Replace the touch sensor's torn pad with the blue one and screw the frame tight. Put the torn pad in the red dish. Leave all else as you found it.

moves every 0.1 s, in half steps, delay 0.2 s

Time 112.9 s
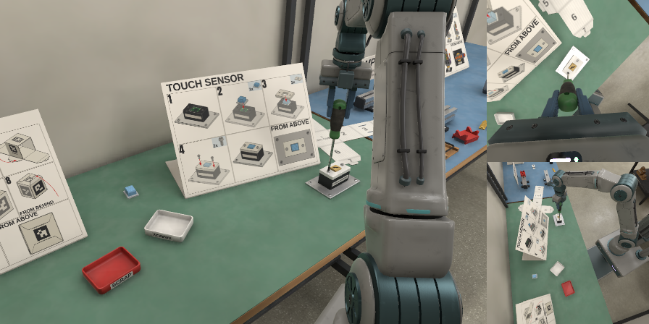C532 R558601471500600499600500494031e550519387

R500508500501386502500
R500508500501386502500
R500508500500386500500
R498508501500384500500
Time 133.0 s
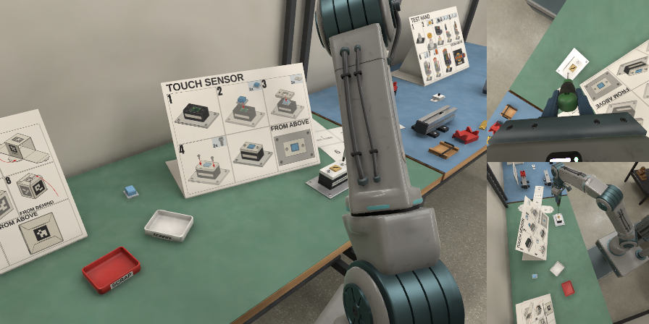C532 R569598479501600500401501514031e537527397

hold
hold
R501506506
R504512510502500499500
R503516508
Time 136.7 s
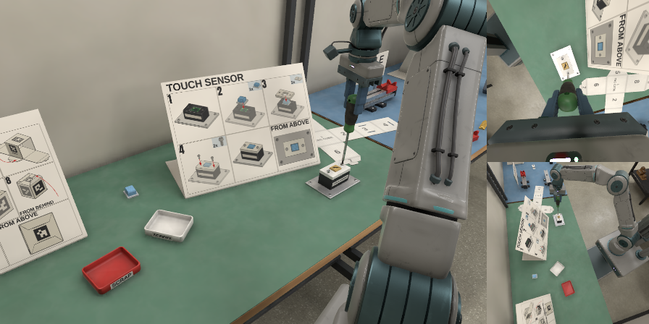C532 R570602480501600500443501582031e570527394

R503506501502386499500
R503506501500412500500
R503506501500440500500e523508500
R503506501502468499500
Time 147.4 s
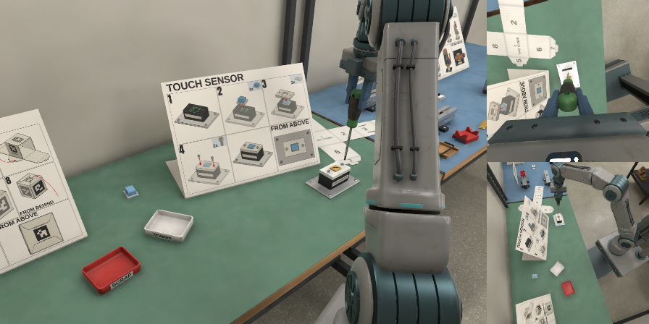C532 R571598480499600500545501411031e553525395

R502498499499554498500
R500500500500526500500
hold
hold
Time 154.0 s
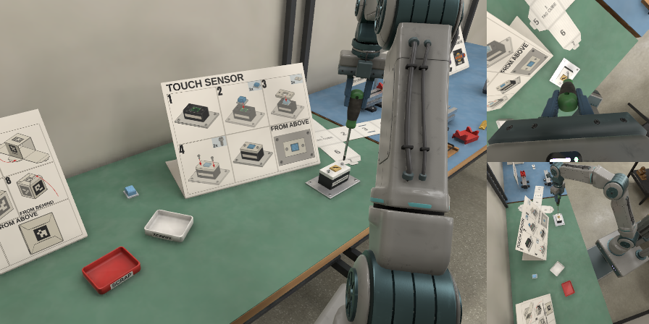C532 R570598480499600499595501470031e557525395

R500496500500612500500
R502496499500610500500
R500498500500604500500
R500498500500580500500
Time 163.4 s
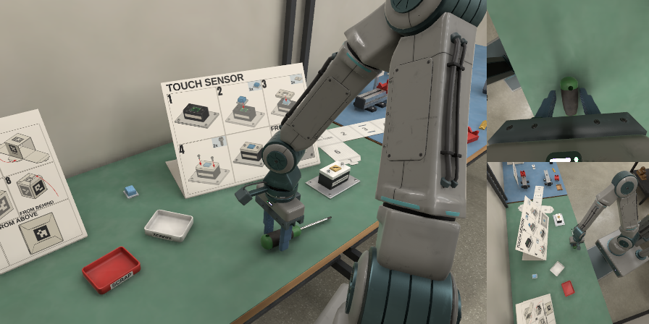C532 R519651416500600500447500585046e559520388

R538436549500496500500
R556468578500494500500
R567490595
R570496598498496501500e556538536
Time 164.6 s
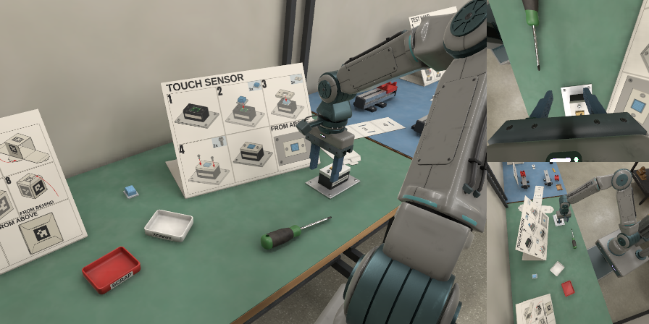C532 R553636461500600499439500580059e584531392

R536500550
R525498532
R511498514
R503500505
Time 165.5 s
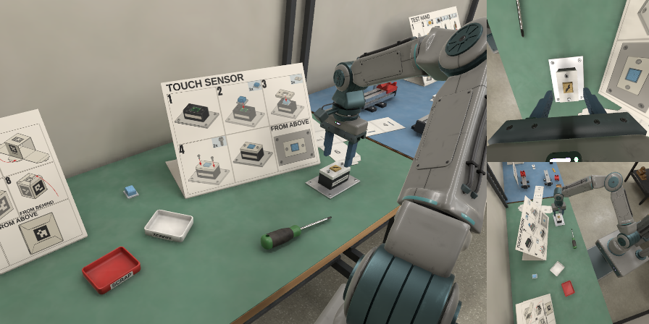C532 R564636476500600500438500578059e588541399

R497532499
R497534499500498500500
R500530500
R500522500
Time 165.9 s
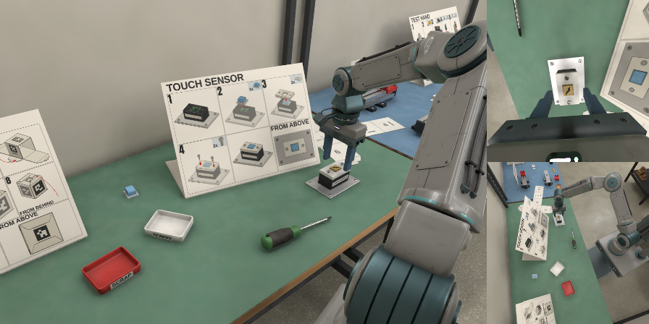C532 R564640476500600500438500578059e588543400

R500510500
hold
R500500500
R500500500500500500493
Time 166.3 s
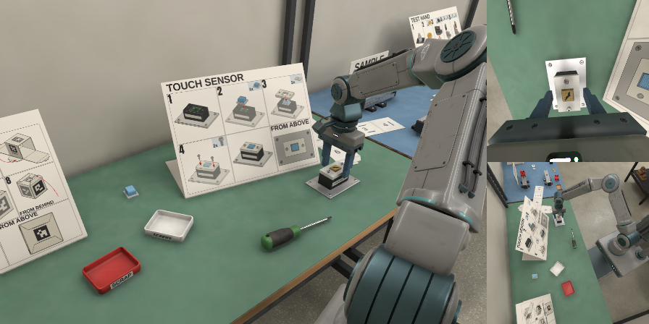C532 R563645476500600500437500578059e588545402

hold
R500500500500500500493
hold
R500500500500500500493
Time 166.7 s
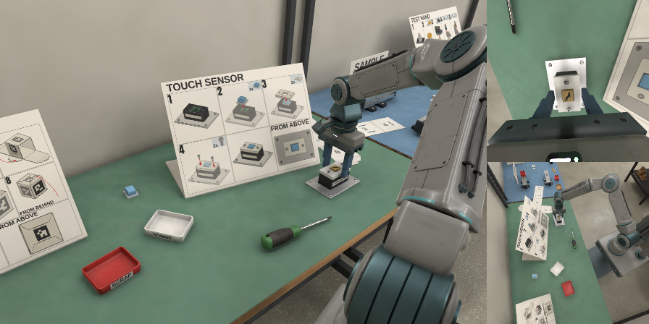C532 R564645476500600500437500578052e588545402

hold
hold
hold
R500488500
R497478499
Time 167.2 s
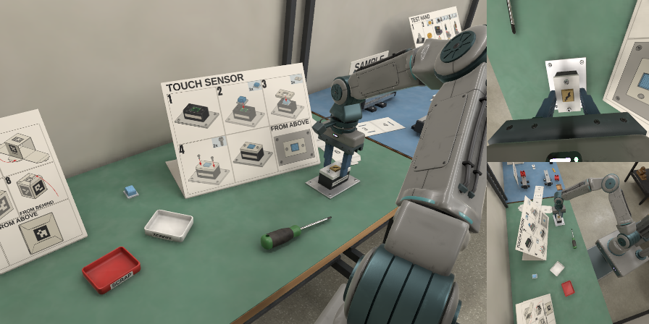C532 R564645476500600500437500578045e588545402

R495466496
R486464490
R464472468
R438486449
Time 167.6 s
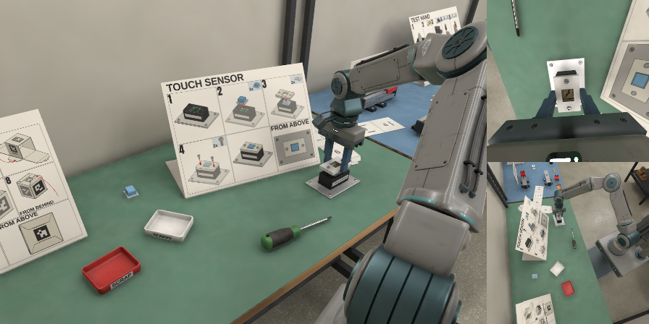C532 R563640475500600500437500578045e588543401

R422496436e476462480
R419502435
R426520438
R436540446
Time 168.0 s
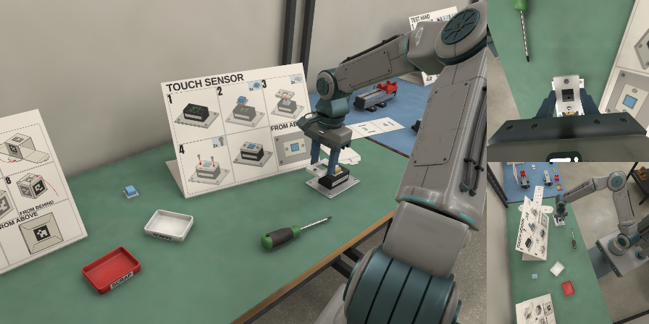C532 R550637465500600501437500578045e584536396

R460558466
R484564489
R497554499
R500540500
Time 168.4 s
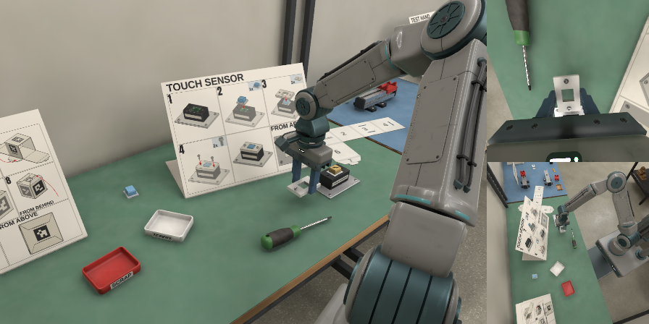C532 R539646456500600500437500578045e578533397

R502524499
R500518500
hold
hold
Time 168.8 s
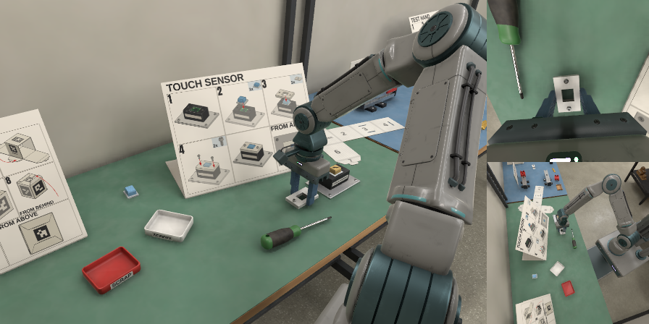C532 R539654456500600500437500578045e578538401

R500500500
hold
R500500500500500500515
R500500500500500500513
hold
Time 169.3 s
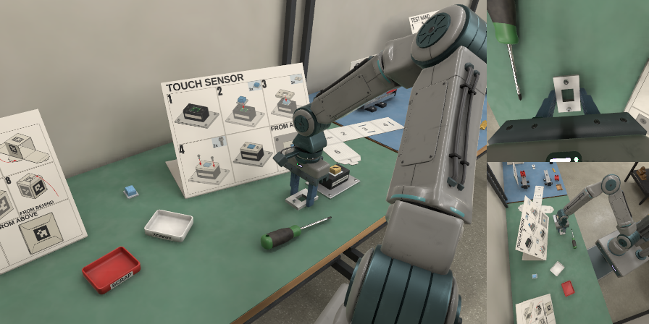C532 R539655456500600500437500577045e577538402

hold
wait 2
R500484500
R500466500e508486483
R503436501
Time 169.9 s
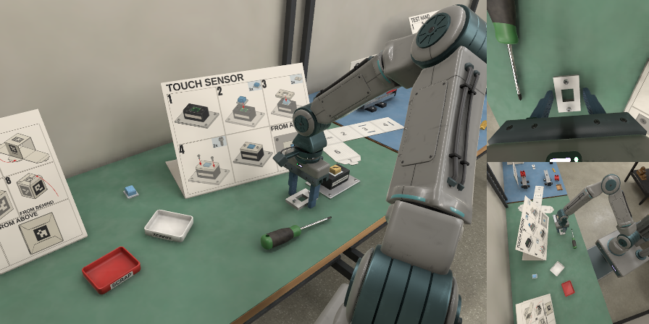C532 R539655456500600500437500577058e577538402

R509418506500500500493
R533428527
R560454550500500500493
R578480564
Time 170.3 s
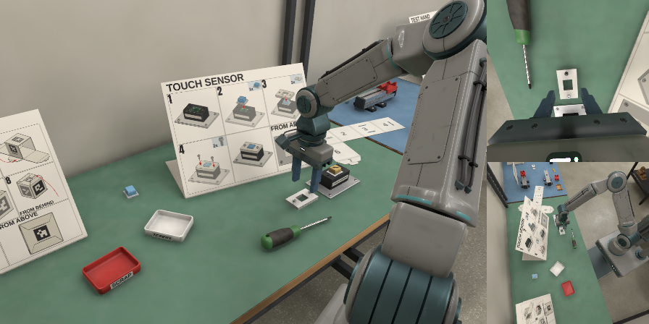C532 R540641457500600500437500578051e579533397

R581494565498500501493
R571500557e533540519
R558502548e527534516
R540500534e516522511
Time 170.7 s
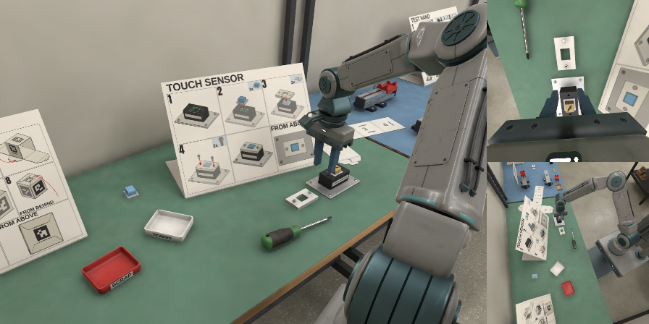C532 R556637469500600499437500578037e584536397

R527500521e508512505
Re503506501
R504500502
hold
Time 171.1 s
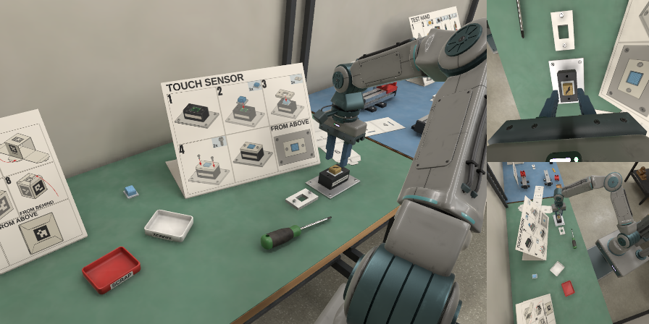C532 R564637475500600499437500577037e588542400

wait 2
R498508501
R498518501
R500528500
R499530498
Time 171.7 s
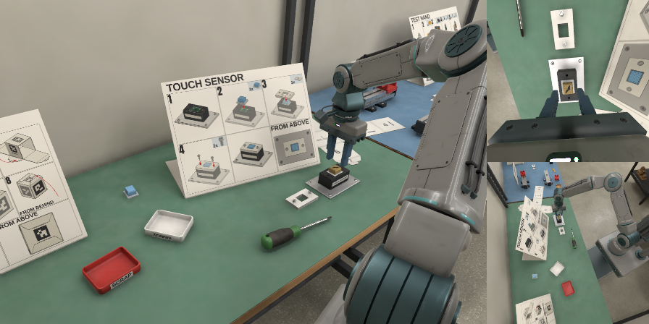C532 R563638476500600500437500578037e588543400

R499526498
R500518500
hold
hold
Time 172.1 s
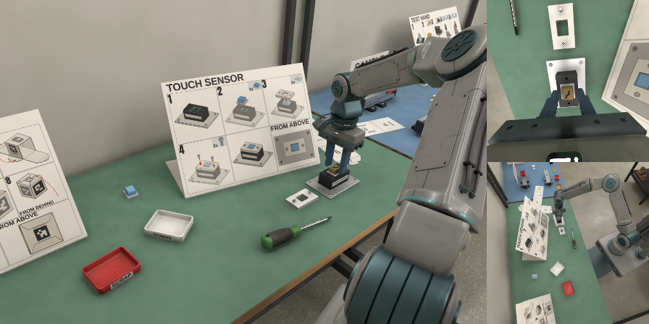C532 R563644475500600499437500578037e588545402

hold
R498500501500500500493
hold
hold
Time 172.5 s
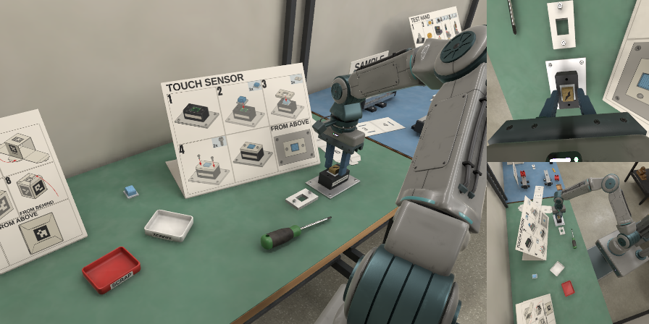C532 R563645476500600500437500577037e588545402

R502500499500500500493
hold
R500500500500500500493
hold
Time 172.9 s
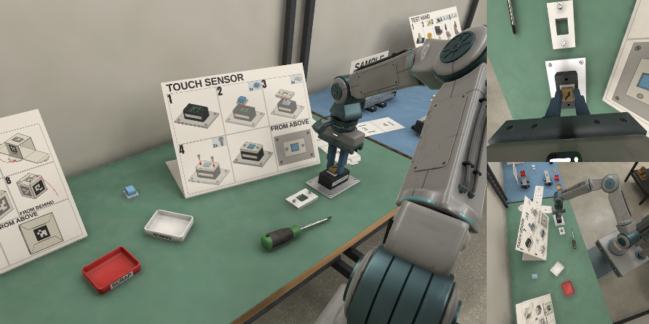C532 R564645476500600499437500578023e588545402

hold
hold
R499500498500500500493
R499500498500500500504
hold
R499500498500500500500
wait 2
R500486500
R495474496500502500500
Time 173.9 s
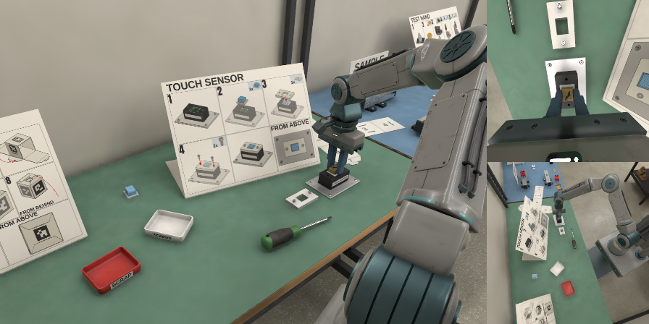C532 R563645476500600500437500578021e588545402

R469468481500506500500
R441476462500510500500
R418486448500512500500
R407494438500512500500e463462486
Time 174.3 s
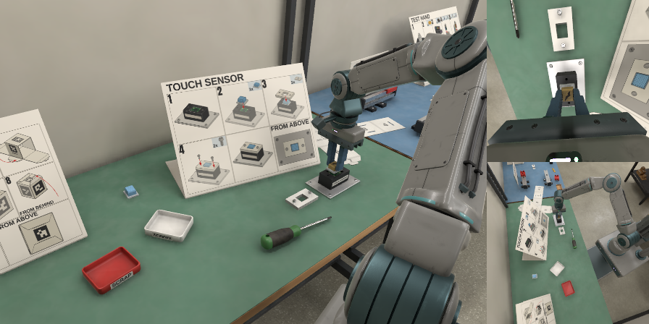C532 R561641474500600500438500579021e587542400

R401498437500512500500
R400500435500512500500
R399500436498512501500
R400500435498514501500
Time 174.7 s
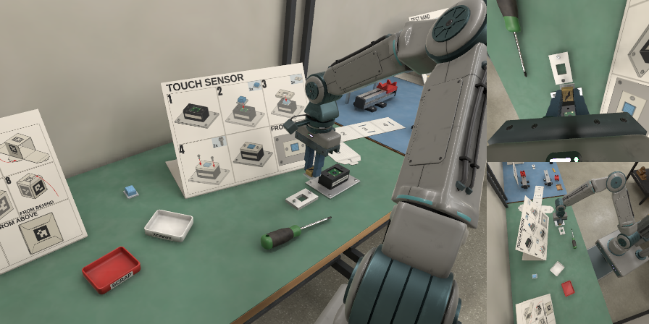C532 R543639463500600501445500584021e579534397

R401500437498514501500
R401500437500512500500e446480496
R401500437500512500500e444484497
R401500437500512500500e441486497
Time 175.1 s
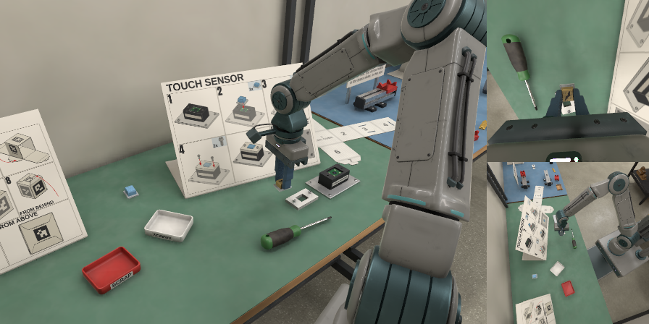C532 R522639450500600500454500589021e567527395

R401500437500512500500
R401500437498512501500
R400500438498514501500
R400500438500514500500
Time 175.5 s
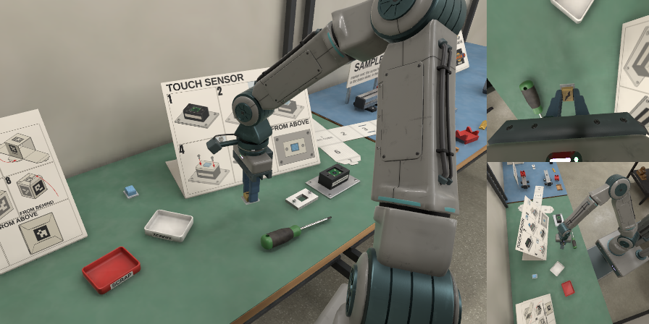C532 R500639435500600501462499593021e552524394

R399498436500512500500
R401498437500512500500
R401500437500512500500e435508498
R401500437500512500500
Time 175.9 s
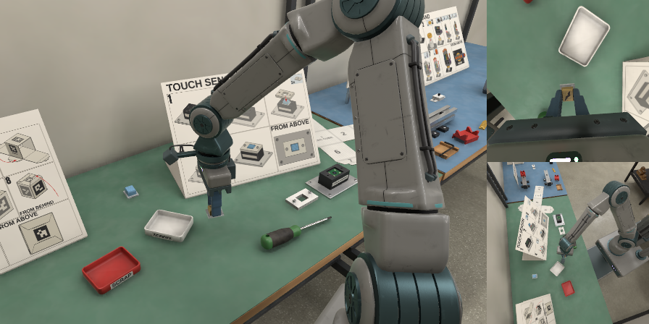C532 R481639424500600500470500595021e541523393

R400500438498512501500
R400500438498512501500
R401500437500512500500
R403500438500512500500
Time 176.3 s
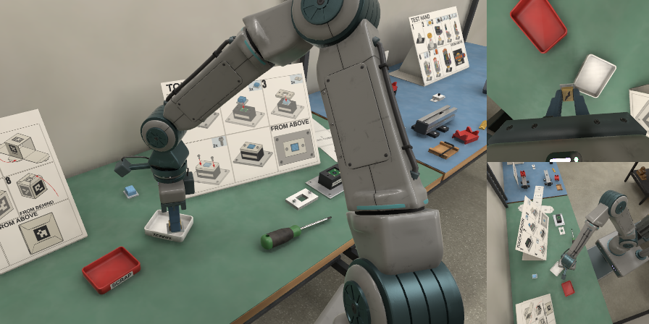C532 R461639411500600500479500598021e527525392

R410502443501512502500
R426506454500510500500
R453514470500508500500
R479518485e480516505
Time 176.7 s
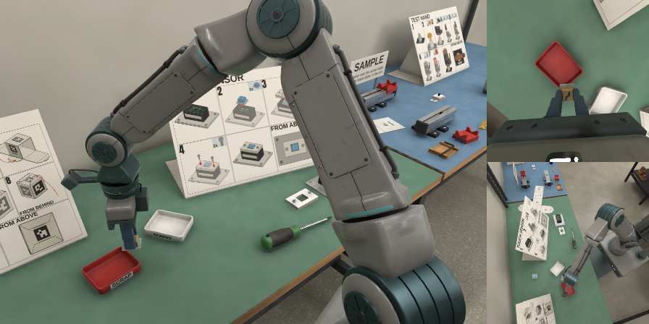C532 R441639399500600500487500599021e512529389

R496514498
hold
R500500500
R500500500500502500500
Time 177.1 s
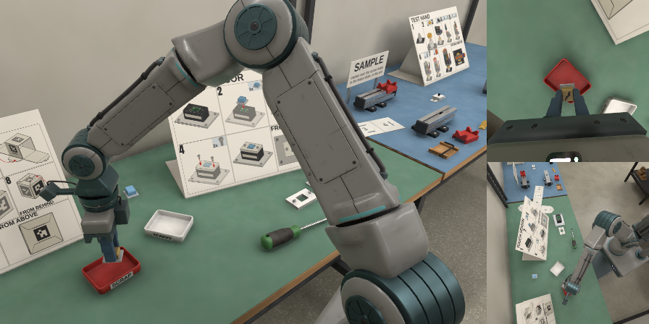C532 R435642394500600500491500600021e506532389

hold
hold
hold
R491514496
R484528493
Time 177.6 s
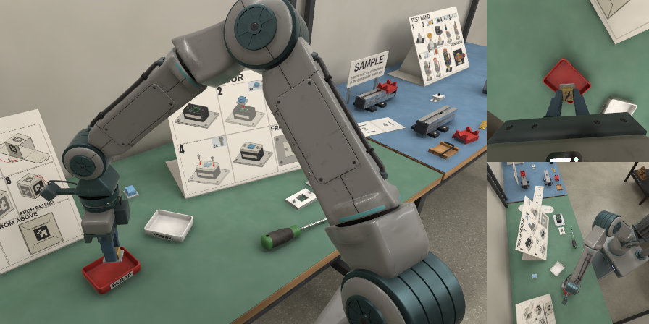C532 R435642395500600500492500600021e506532389

R485542495
R493542500501500502500
R500534500
R500522500
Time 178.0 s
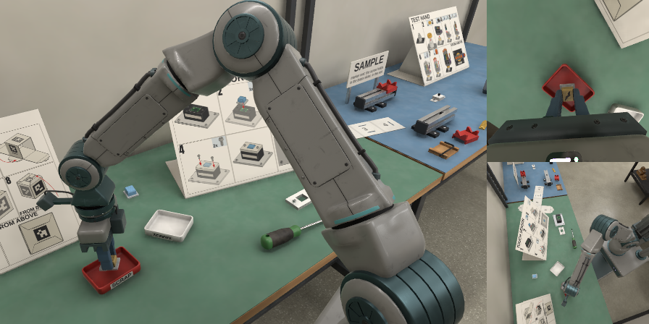C532 R432648394501600500492500600021e502535389

R499510498
R500504500
hold
hold
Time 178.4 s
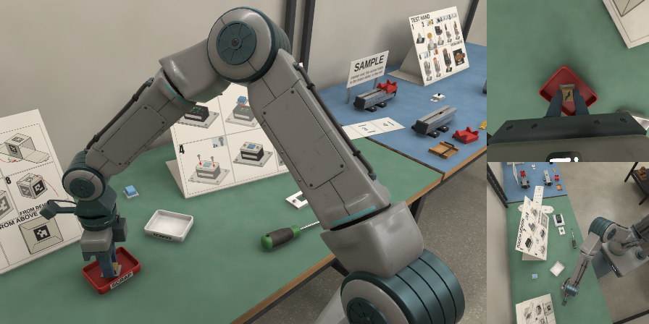C532 R432652394500600500492500600021e500537390

R500502500499500498515
R500502500499500498513
hold
R500498500
hold
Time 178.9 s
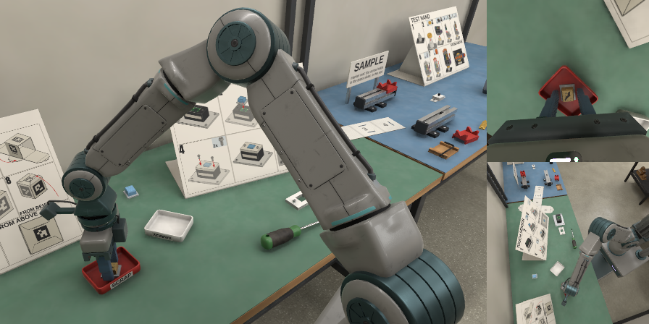C532 R432653394500600500491500600035e500538390

hold
hold
R500482500
R499462503500502500500
R500436512500516500500
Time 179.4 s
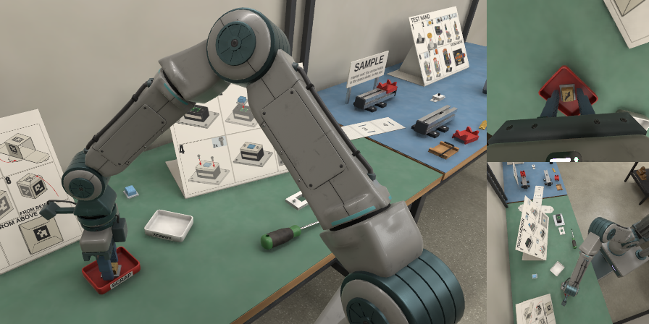C532 R432652394500600500491500600034e500538390

R500426526500532500504
R495442560500542500500
R492472592500544500500e508514521
R491494614500544500500e499534536
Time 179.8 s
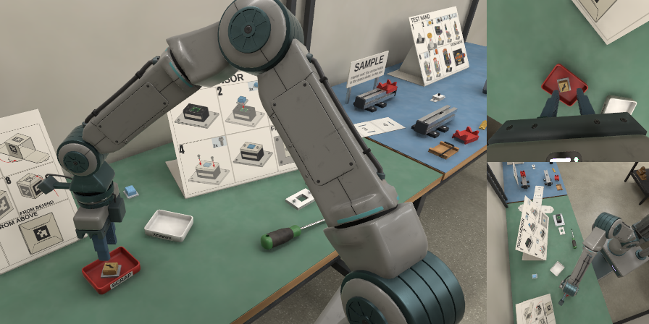C532 R432639397500600500506500600038e504532388

R492500616500544500500
R491500614500544500500
R489502615500544500500
R490500617500542500500
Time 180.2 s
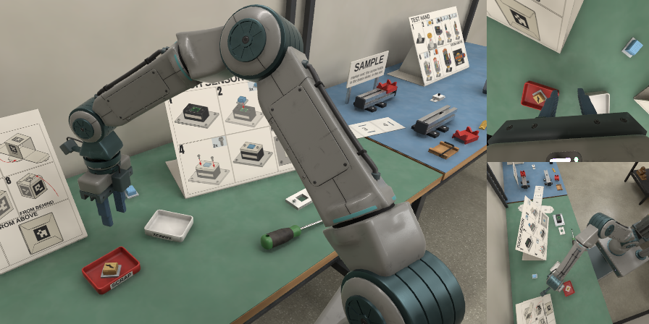C532 R430637423500600500540500591038e504539395

R490500617500542500500
R490502617501544502500
R490506612503542501500
R493516591502538499500
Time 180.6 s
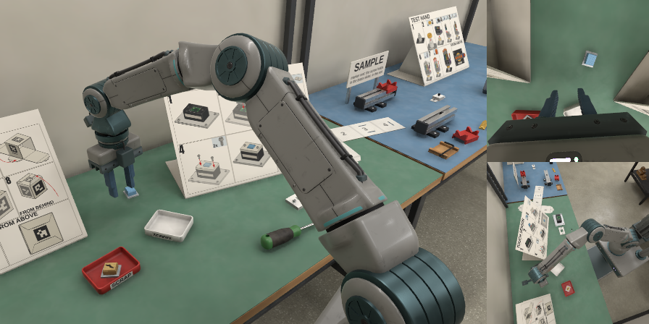C532 R429637444500600499563501577038e500548400

R494528565500534500500
R496532535500526500500
R499528513503516501500
R500516500
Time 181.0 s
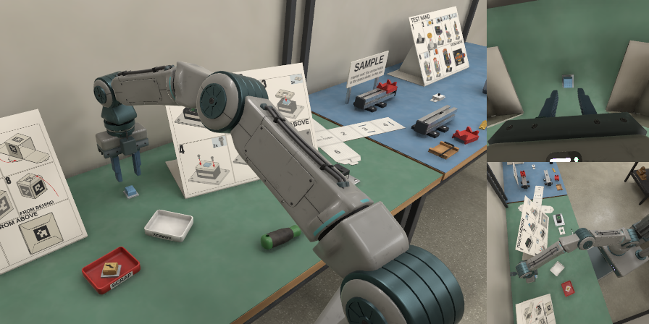C532 R427641461500600499581500558038e494564405

hold
R500500500500500500500
hold
hold
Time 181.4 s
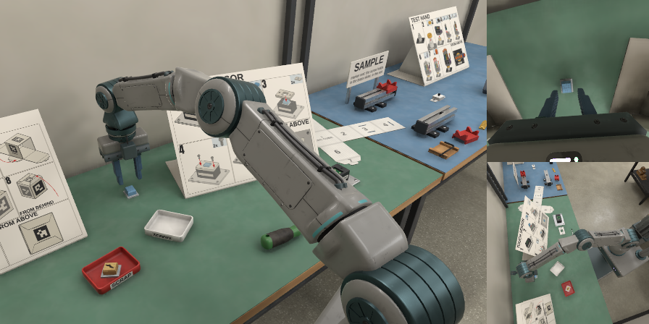C532 R427644461500600500584500554038e493567405

hold
R498512501
R497524499
R496534498
R496534498500498500500
